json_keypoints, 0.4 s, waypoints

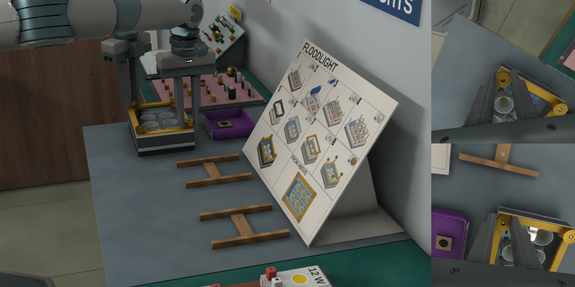R 662 113 79, 0 0 -100, -83 -56 0, 24. L 478 204 79, 0 0 -100, 37 93 0, 24. Base. Camera 1112 -1189 657, -26 87 -42, 96 27 -2
{"right": {"points": [662.4, 112.5, 198.6, 680.6, 125.2, 78.7, 644.4, 100.6, 78.6]}, "left": {"points": [478.0, 204.5, 198.6, 486.3, 224.6, 78.5, 470.0, 183.9, 78.6]}, "base": [0.0, 0.0, 0.000]}

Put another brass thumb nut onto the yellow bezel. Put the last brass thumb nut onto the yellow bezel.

{"right": {"points": [662.8, 112.8, 198.6, 691.4, 118.6, 78.5, 634.0, 105.6, 78.6]}, "left": {"points": [477.4, 204.8, 198.5, 496.0, 224.3, 78.4, 458.6, 184.4, 78.6]}}
